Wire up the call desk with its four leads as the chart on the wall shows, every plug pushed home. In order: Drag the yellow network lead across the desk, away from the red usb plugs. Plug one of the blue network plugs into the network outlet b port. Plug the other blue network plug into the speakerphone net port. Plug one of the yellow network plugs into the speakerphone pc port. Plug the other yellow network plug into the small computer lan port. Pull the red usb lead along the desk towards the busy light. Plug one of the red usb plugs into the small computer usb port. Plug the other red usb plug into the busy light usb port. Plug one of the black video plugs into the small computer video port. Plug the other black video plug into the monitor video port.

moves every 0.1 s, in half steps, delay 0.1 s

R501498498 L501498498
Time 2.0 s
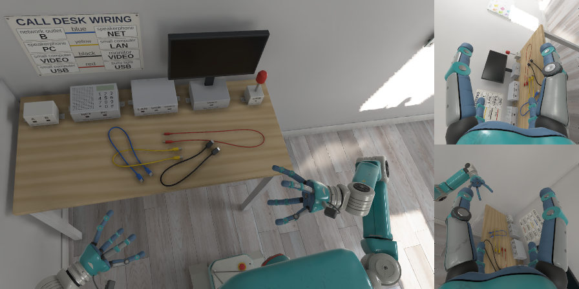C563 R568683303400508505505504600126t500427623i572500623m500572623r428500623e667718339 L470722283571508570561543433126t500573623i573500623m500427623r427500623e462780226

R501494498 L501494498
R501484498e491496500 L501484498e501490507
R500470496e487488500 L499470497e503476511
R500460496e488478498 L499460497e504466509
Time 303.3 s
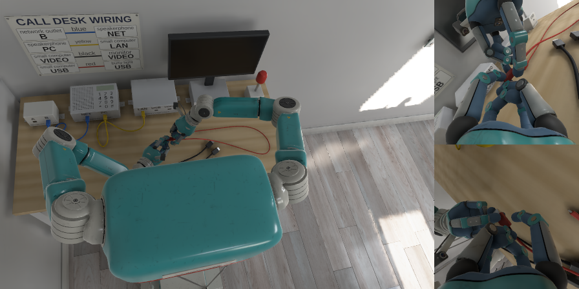C563 R498777387449583478586549486000t500513605i520500623m500485578r480500623e595716387 L491778385554510584584488448000t500487605i510500622m500515578r494500620e409725348

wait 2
R500498498
hold
R498500498
hold
R500498498
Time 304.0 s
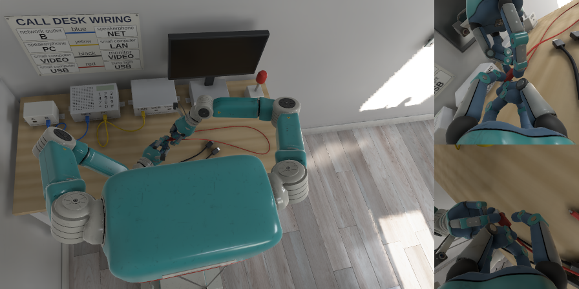C563 R498777386449583478586549486000t500513605i520500623m500485578r480500623e594716387 L491778385554510584584488448000t500487605i510500622m500516578r494500620e409725348

hold
Ri492500500r509500500
Ri483500494r517500494
Ri482500494r517500494
Ri482500492r519500491
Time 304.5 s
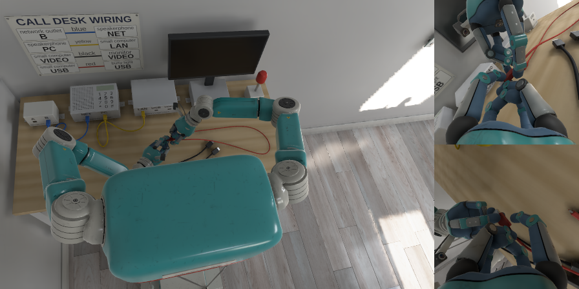C563 R498777386449583478586549486000t500513605i514500623m500485578r486500623e594716387 L491778385554510584584488448000t500487605i510500622m500515578r494500620e409725348

Ri481500489r520500489
Ri480500488r520500488
hold
hold
Ri481500488
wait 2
Li510500500r489500500
Li511500499
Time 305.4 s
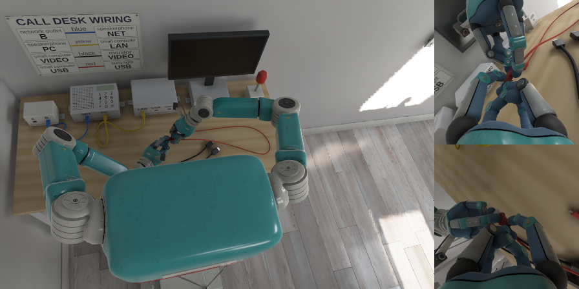C563 R498777386449583478586549486000t500513605i511500622m500485578r488500623e594716387 L491778385554510584584488448000t500487605i510500622m500516578r494500620e409725348

hold
Li508500500r488500501
Lt500496497i501500502r496500502
Li497500502r499500503
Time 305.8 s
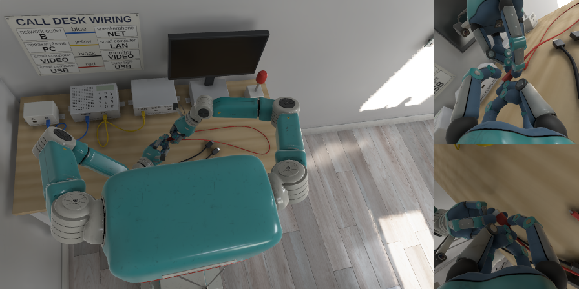C563 R498777386449583478586549486000t500513605i511500622m500485578r488500623e594716387 L491778385554510584584488448000t500487605i521500621m500515578r482500620e409725348

Lr502500502
Lt500497497r503500501
Li498500500
hold
hold
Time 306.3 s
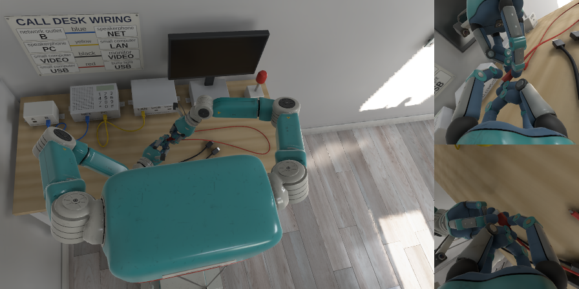C563 R498777386449583478586549486000t500513605i511500622m500485578r488500623e594716387 L491778385554510584584488448000t500487605i517500623m500515578r483500623e409725348

L489496482t500497498
L477494466
L470492459494500501500
R498496500500502498500 L466492460488502502500
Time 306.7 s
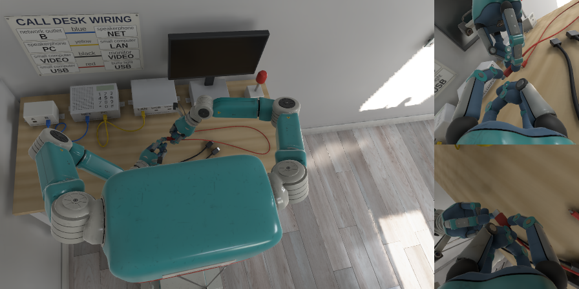C563 R498777386449583478586549486000t500513605i511500622m500485578r488500623e594716387 L488778381554511584584488448000t500487606i517500623m500515578r483500623e406725346

R493498505503512496500 L462492471477502502500
R486500510505522495500 L460492483469502503500e463442502
R480500513505530493500 L461494489465504504500
R477500516505536493500 L463494492465504504500t500497496
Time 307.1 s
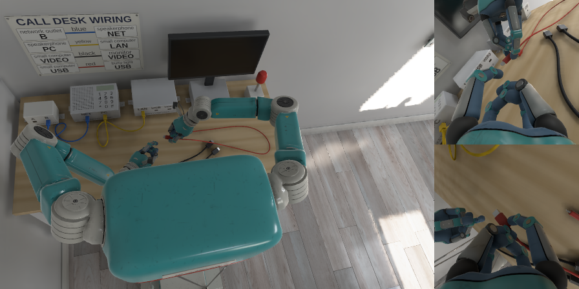C563 R496778388450585486585546477000t500513605i511500622m500485578r488500623e593715388 L480777375554528579584480450000t500487606i517500623m500515578r483500623e398717345

R475502516505538493500 L463494494463504504500
R475504516505538493500 L465494494463504504500
R477506516507538495500 L466494496465504504500
R477508516507538495500 L464496496465504504500
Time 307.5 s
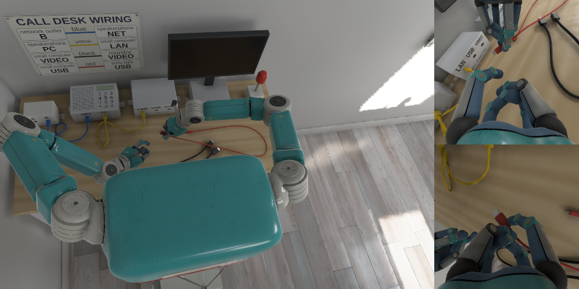C563 R490779393453588503578543455000t500513605i511500622m500485578r488500623e587716389 L472777374555550567583469454000t500487604i517500623m500515578r483500623e391701345

R477506516505538497500 L464494496463504504500t500497498
R477504516505538497500 L464494496463504504500
R477504516507538497500 L464494496465504504500
R475502516507538497500 L464496496465504504500
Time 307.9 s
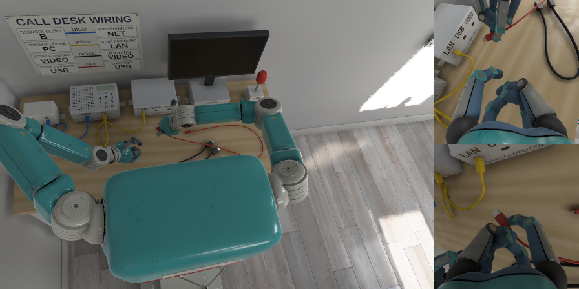C563 R485781397459589519564543437000t500513605i511500622m500485578r488500623e579719387 L463777373555568549583460462000t500487605i517500623m500515578r483500623e388686343

R475500516507538497500 L464496496463504506500
R477500516507538495500 L464496496463504506500
R477504516509536495500 L466496496465504504500t500497497
R475510516509536497500e445506487 L466496496463504504500
